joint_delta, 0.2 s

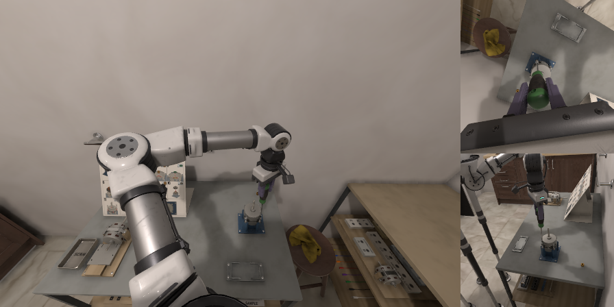R joints -28 110 85 116 69 85 -112, 594 -233 273, -1 0 -100, -39 92 1, 33. Torso joints 666. Base. Camera 255 -20 713, 79 -19 -58, -23 -97 0

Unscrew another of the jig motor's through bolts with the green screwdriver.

R502474478499517530674491 B500500500
